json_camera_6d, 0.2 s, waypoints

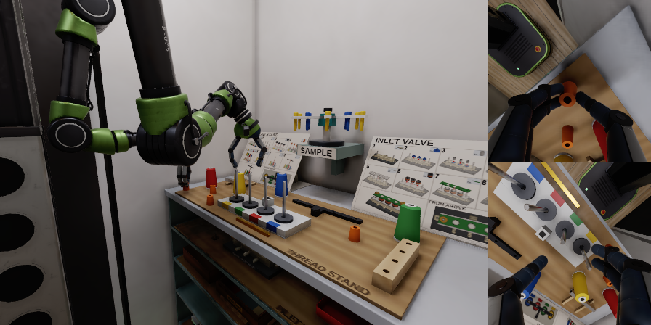R 10 0 786, -1 98 18, -100 0 -5, 66, tips 0 -42 145, 12 41 147, -12 41 147. L -262 91 1010, 1 98 18, 8 -18 98, 16, tips 0 17 145, 12 -17 146, -12 -17 146. Base. Camera 327, -1 -98 -18
{"right": {"position": [0.010, 0.000, 0.786], "rotation": [0.045, 0.182, -0.982, -0.999, 0.000, -0.046], "gripper": 0.066, "thumb": [0.000, -0.042, 0.145], "index": [0.012, 0.041, 0.147], "middle": [-0.012, 0.041, 0.147]}, "left": {"position": [-0.262, 0.091, 1.010], "rotation": [-0.996, -0.005, 0.084, 0.083, -0.181, 0.980], "gripper": 0.016, "thumb": [0.000, 0.017, 0.145], "index": [0.012, -0.017, 0.146], "middle": [-0.012, -0.017, 0.146]}, "base": [0.000, 0.000, 0.000]}

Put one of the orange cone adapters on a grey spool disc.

{"right": {"position": [0.068, -0.008, 0.738], "rotation": [0.045, 0.182, -0.982, -0.999, 0.014, -0.044], "gripper": 0.066, "thumb": [0.000, -0.042, 0.145], "index": [0.012, 0.041, 0.147], "middle": [-0.012, 0.042, 0.147]}, "left": {"position": [-0.227, 0.067, 0.983], "rotation": [-0.994, -0.011, 0.105, 0.105, -0.177, 0.979], "gripper": 0.001, "thumb": [0.000, 0.010, 0.142], "index": [0.012, -0.010, 0.144], "middle": [-0.012, -0.012, 0.145]}, "base": [0.000, 0.000, 0.000]}
